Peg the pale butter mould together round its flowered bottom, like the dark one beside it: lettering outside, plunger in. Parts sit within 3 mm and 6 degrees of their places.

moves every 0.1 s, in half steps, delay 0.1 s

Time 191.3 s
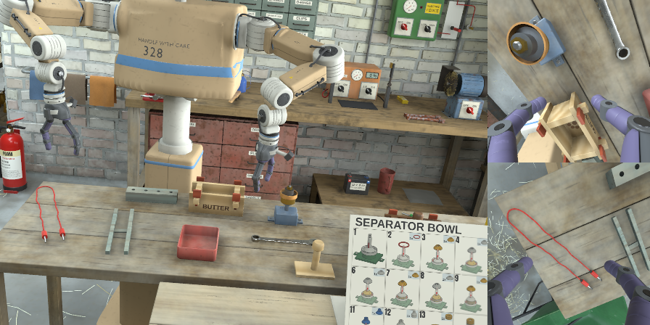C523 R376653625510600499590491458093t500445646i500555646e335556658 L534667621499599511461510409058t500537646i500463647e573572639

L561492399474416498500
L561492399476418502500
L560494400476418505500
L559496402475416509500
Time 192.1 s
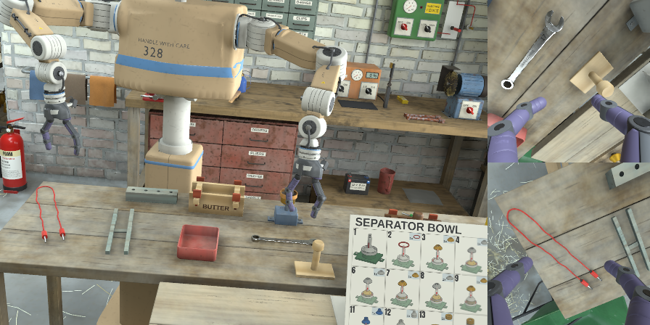C523 R376653625510600499590491458093t500445646i500555646e335556658 L561665575499597475577485438058t500537646i500463647e574574640

L537514433476424526500
L522520455478434526500
L513520477484456518500
L503518494492484506500
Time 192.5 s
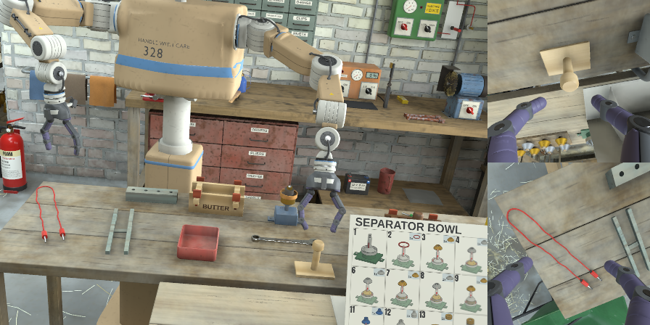C523 R376653625510600499590491458093t500445646i500555646e335556658 L569669560499591459600497492058t500537646i500463647e571580639

L496512502
hold
L496498504500500500500
hold
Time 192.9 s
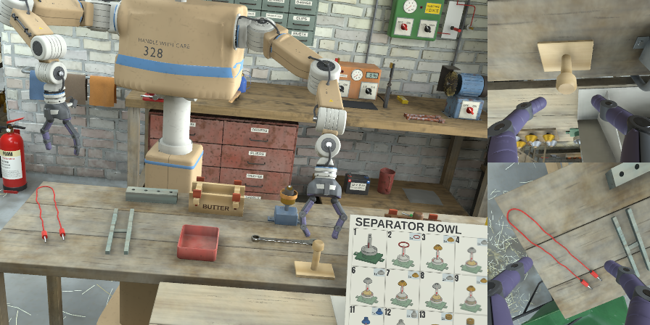C523 R376653625510600499590491458093t500445646i500555646e335556658 L570672559500590456600500499058t500537646i500463647e570583639

Lt500497500i500504500
L496500502t500495500i500505500
L496508502i500505500
L496516504t500495500i500505500
L496522504t500495500i500505500
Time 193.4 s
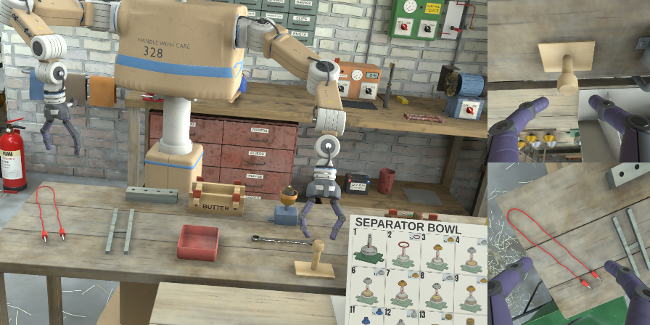C523 R376653625510600499590491458093t500445646i500555646e335556658 L570673559500590456600500499050t500533646i500467647e570584639

L496524504t500495500i500505500
L497522503t500495500i500505500
L497518506t500495500i500505500
L497510503t500495500i500505500
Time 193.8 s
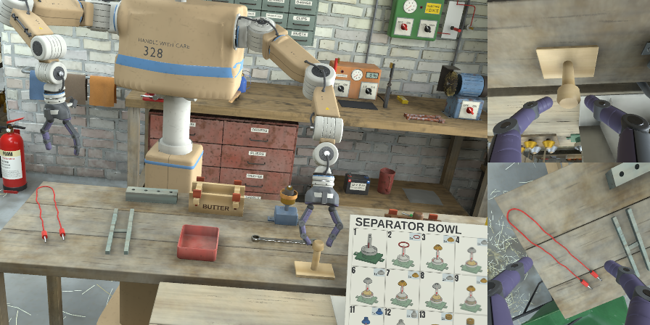C523 R376653625510600499590491458093t500445646i500555646e335556658 L570679559500590457600500499039t500528646i500472647e567587638

L499504504t500495500i500505500
Lt500495500i500505500
Lt500501500i500505500
Lt500493497i500512496
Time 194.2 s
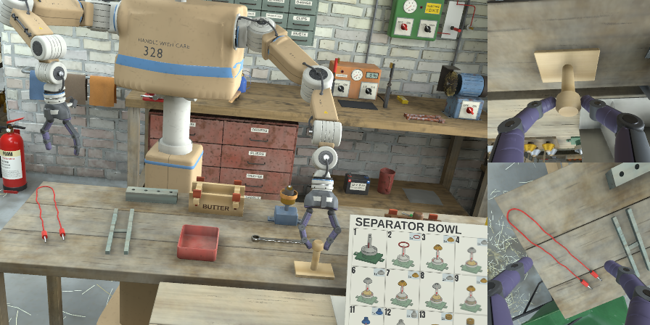C523 R376653625510600499590491458093t500445646i500555646e335556658 L569681559500590456600500499029t500522646i500477647e566589638

Lt500484494i500525490
Lt500474489i500534483
Li500533483
L497494503t500475489i500534483
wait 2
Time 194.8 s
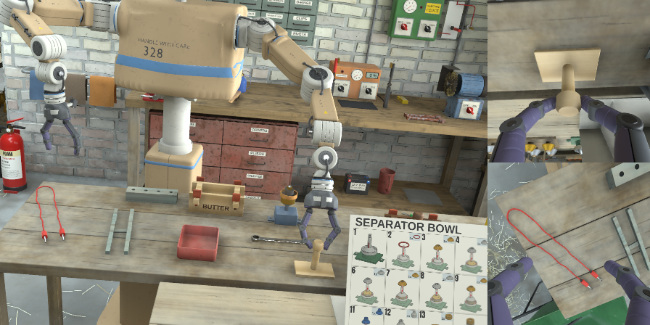C523 R376653625510600499590491458093t500445646i500555646e335556658 L569681559500590456600500499025t500521645i500479646e566589638

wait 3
L497494506
hold
L497494506
hold
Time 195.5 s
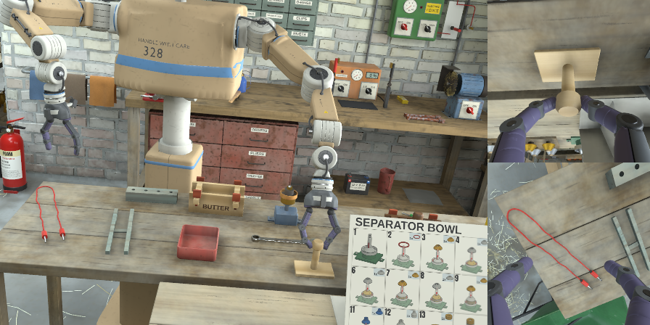C523 R376653625510600499590491458093t500445646i500555646e335556658 L569681559500590456600500499025t500521645i500479646e566588638

hold
L499478504501502499500
L496458507503510497500
L484436520511534485500
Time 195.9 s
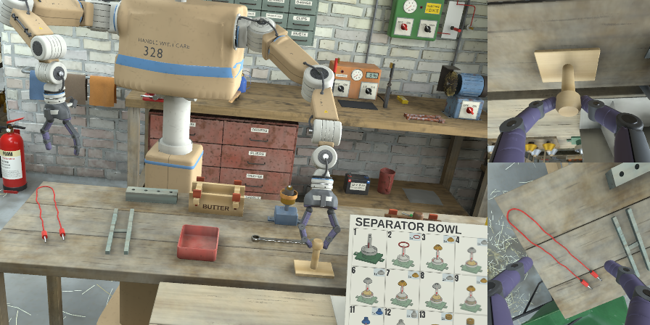C523 R376653625510600499590491458093t500445646i500555646e335556658 L569679559500590457600500499025t500521645i500479646e567588638

L466428540520560475500e511438488
L451430556524574474500e507436487
L442444566525578476500
L435454573525580479500
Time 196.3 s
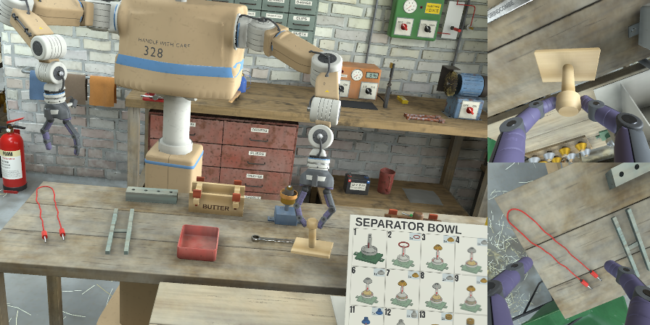C523 R376653625510600499590491458093t500445646i500555646e335556658 L563666566499595468591488461025t500521645i500479646e571576638

L432458579526580483500
L428462583526582486500
L424468585525582491500
L423472586525582496500e478472477
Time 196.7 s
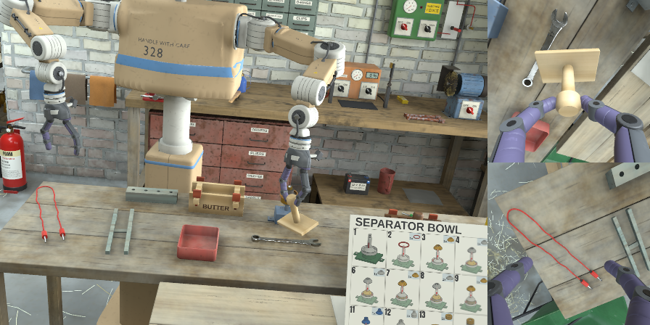C523 R376653625510600499590491458093t500445646i500555646e335556658 L549658583498599486551489415025t500521645i500479646e572568638

Re501504499 L423474586525582499500e468460473
L424478588526582502500e461462472
L421480588527584506500e456464468
L424484588526582510500e456474471
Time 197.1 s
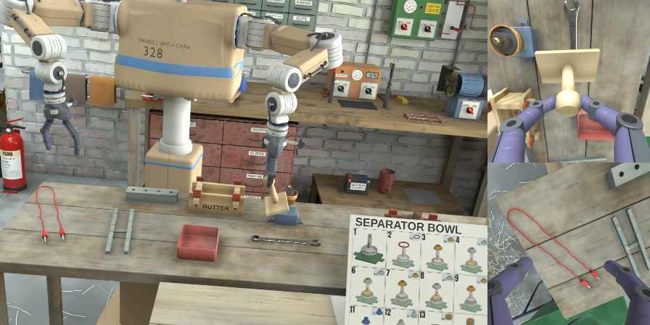C523 R376653625510600499590491458093t500445646i500555646e335556658 L533653601497600505493505400025t500521645i500479646e567561634

L424484588525582515500e455482472
L425488586523582519500e454494473
L427490585525580523500e451500474
L430494582525578526500
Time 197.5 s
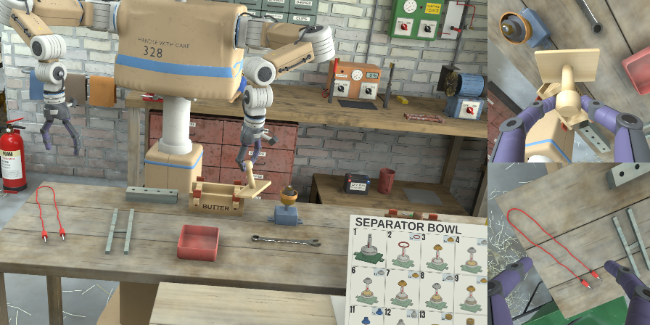C523 R376653625510600499590491458093t500445646i500555646e335556658 L517650619497597524437516424025t500521645i500479646e559557628

L435498576524576530500
L440504567524576536500
L451510556523570535500
L469526537517552529500
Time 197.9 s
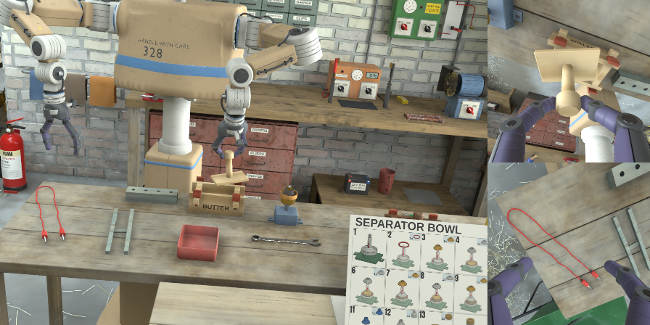C523 R376653625510600499590491458093t500445646i500555646e335556658 L503650635496590543404507475025t500521645i500479646e549559623

L487538517511532521500
L496534507505516510500
L502522504
L503508503
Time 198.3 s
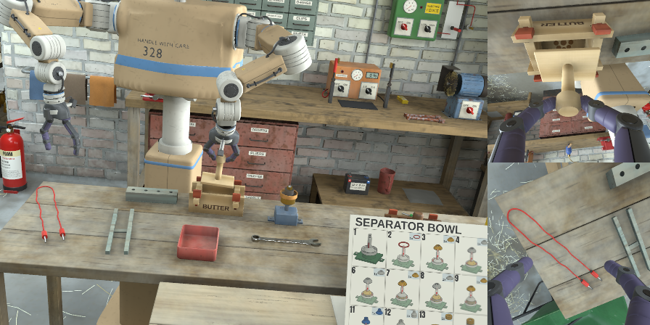C523 R376653625510600499590491458093t500445646i500555646e335556658 L498657640496585552400493502025t500521645i500479646e543565621

L501500501
hold
hold
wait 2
L504500501
